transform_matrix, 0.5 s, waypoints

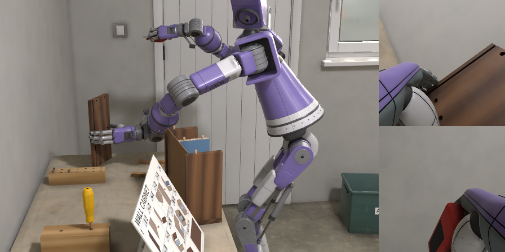R 557 -324 452, 67 -66 -34, 73 66 16, 33, tips -4 22 121, 21 65 124, 4 74 127, -16 67 122. L 659 275 167, 97 -23 0, -23 -97 1, 96, tips 15 21 119, 21 -111 121, 4 -110 124, -13 -109 121. Base. Camera -17 2176 791, 16 -94 -29, -99 -16 -1
right matrix: -0.120 0.730 0.673 0.557 0.361 0.663 -0.656 -0.324 -0.925 0.164 -0.344 0.452; gripper: 0.033; thumb: -0.004 0.022 0.121; index: 0.021 0.065 0.124; middle: 0.004 0.074 0.127; ring: -0.016 0.067 0.122
left matrix: 0.000 -0.233 0.972 0.659 0.006 -0.972 -0.233 0.275 1.000 0.006 0.001 0.167; gripper: 0.096; thumb: 0.015 0.021 0.119; index: 0.021 -0.111 0.121; middle: 0.004 -0.110 0.124; ring: -0.013 -0.109 0.121
base: 0.000 0.000 0.000

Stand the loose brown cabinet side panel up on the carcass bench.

right matrix: -0.120 0.730 0.672 0.556 0.361 0.663 -0.656 -0.324 -0.925 0.164 -0.343 0.454; gripper: 0.018; thumb: 0.011 0.069 0.101; index: 0.020 0.040 0.113; middle: 0.004 0.056 0.121; ring: -0.013 0.061 0.120
left matrix: 0.002 -0.232 0.973 0.658 0.010 -0.973 -0.232 0.275 1.000 0.010 0.001 0.157; thumb: 0.013 0.004 0.123; index: 0.021 -0.093 0.126; middle: 0.004 -0.099 0.125; ring: -0.011 -0.099 0.124
